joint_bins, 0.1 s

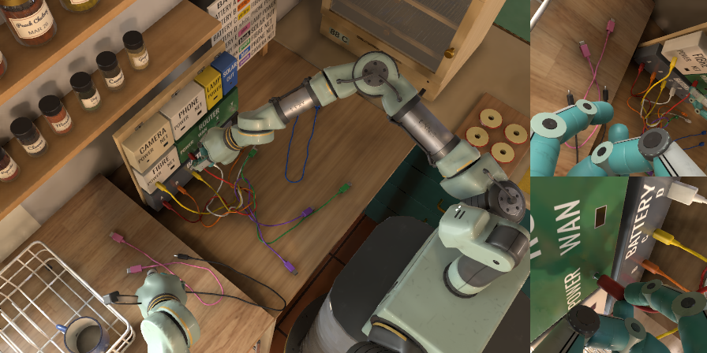R joints 109 10 -123 82 -108 39 87, 667 37 166, 54 34 -77, -84 32 -44, 19, tips 0 28 101, 9 9 145, -8 9 146. L joints 128 77 -107 121 -108 77 0, 483 339 299, 59 -27 -76, 70 -32 64, 20, tips 0 -28 101, 12 -7 146, -11 -7 146. Torso joints 388. Base. Camera 148 435 1333, 27 -36 -89, -77 -64 2

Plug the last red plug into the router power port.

127 128 129 125 131 128 124 14 128 128 127 128 128 128 128 128 128 128 128 128 128 128 128 128 37 128 128 127 128 128 128 128 128 128 128 128 128 128
